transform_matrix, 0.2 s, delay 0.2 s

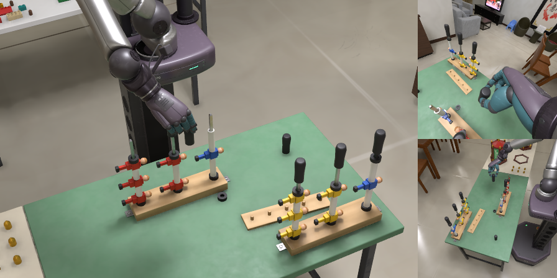R 480 -63 369, -11 36 -93, 95 30 0, 13, tips 15 27 124, 15 64 125, 6 45 63, -10 42 56, -22 41 51. Base. Camera 1647 -479 1464, -68 28 -68, 41 91 -4
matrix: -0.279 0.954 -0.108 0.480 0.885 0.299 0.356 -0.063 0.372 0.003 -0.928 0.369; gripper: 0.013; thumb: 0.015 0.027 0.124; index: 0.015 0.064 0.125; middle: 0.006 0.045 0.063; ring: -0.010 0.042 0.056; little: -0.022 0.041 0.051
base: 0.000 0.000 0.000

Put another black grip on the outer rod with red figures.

matrix: -0.308 0.943 -0.124 0.415 0.874 0.332 0.354 -0.182 0.375 0.001 -0.927 0.371; gripper: 0.000; thumb: 0.016 0.043 0.120; index: 0.017 0.048 0.120; little: -0.021 0.041 0.051
